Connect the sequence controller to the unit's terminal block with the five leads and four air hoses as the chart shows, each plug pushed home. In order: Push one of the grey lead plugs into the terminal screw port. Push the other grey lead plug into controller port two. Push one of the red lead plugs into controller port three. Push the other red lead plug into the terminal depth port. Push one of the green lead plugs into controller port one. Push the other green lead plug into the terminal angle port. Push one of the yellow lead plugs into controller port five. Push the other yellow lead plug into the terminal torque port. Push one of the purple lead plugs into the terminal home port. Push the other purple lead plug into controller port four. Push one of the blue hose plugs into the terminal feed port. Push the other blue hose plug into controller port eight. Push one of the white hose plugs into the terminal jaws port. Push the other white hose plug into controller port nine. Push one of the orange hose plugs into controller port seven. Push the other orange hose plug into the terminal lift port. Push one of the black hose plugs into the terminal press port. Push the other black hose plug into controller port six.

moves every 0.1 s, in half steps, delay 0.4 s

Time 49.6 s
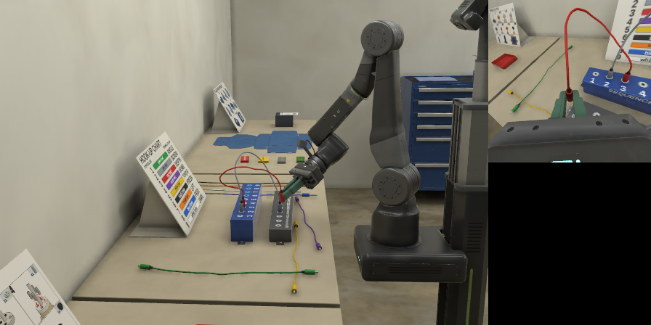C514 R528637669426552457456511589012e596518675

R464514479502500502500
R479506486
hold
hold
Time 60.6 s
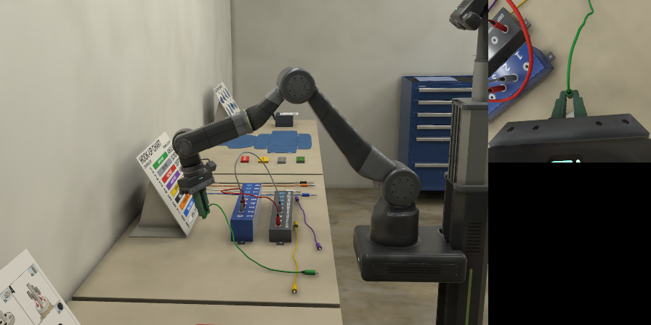C514 R469646667527596492442509419012e536547657

R551512486
R541512485
R525506490
hold
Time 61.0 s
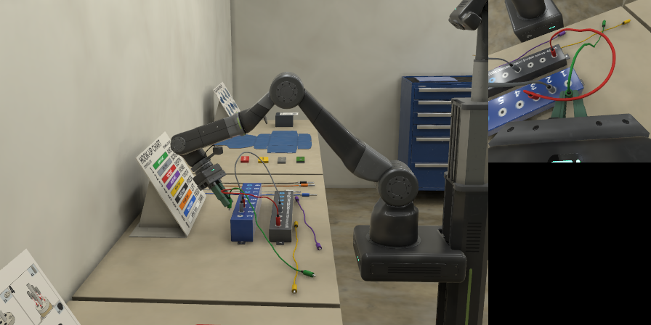C514 R487644677557577473457499410012e531553670

hold
hold
hold
hold
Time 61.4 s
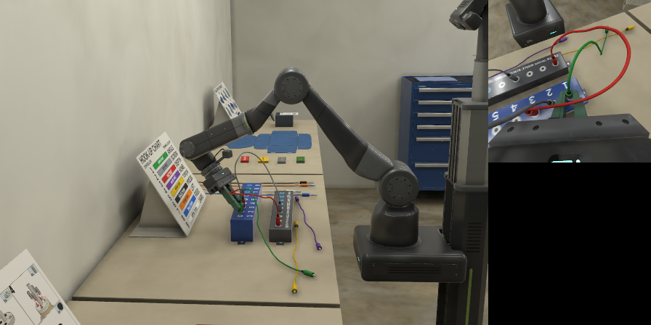C514 R493646674558577472457500410012e534549669

R502500498
R502500496
hold
hold
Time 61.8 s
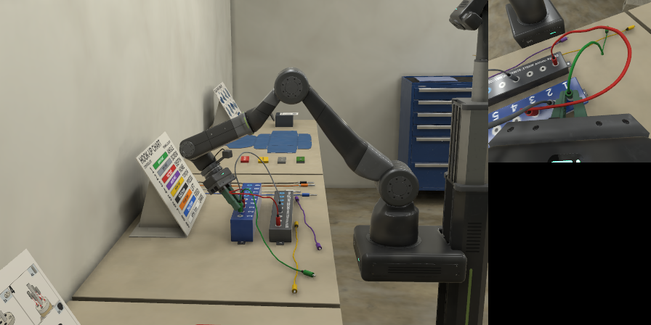C514 R493646674558576472457500410012e534549669

hold
hold
hold
hold
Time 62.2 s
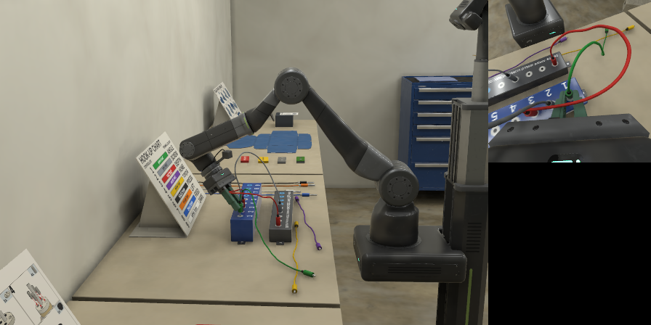C514 R493646674558576472457500410012e534549669

hold
hold
R502502500
R502506502500500498500
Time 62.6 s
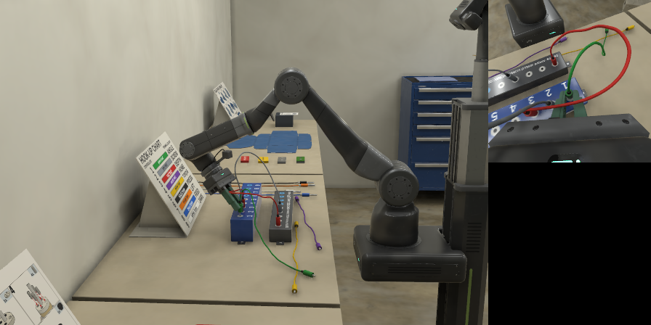C514 R493646674558576472457500410012e534549669

R502512502
R502514500
R502518500
R502524500
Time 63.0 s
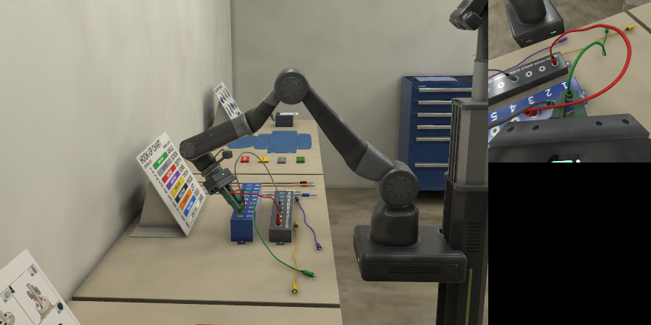C514 R493646674558576472457500410012e534550669

hold
hold
R502504500
R502498500
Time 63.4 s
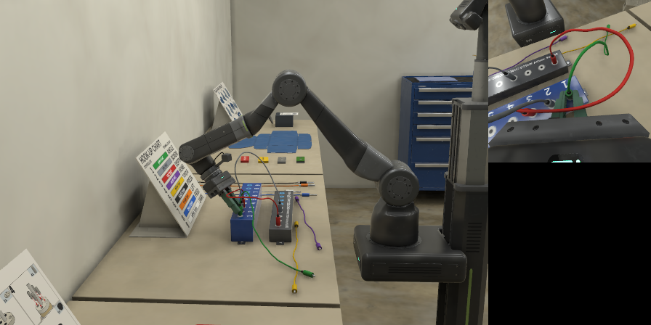C514 R493649674559576472457500410012e532551669

R502496500
hold
hold
hold
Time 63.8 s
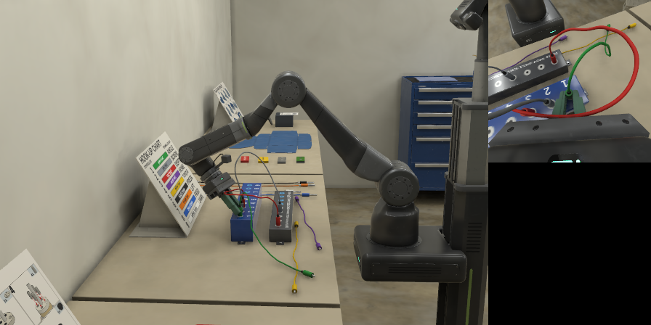C514 R493649674560575472457500410012e532552669

hold
R502496500500500500515
R502496500500498500508
hold
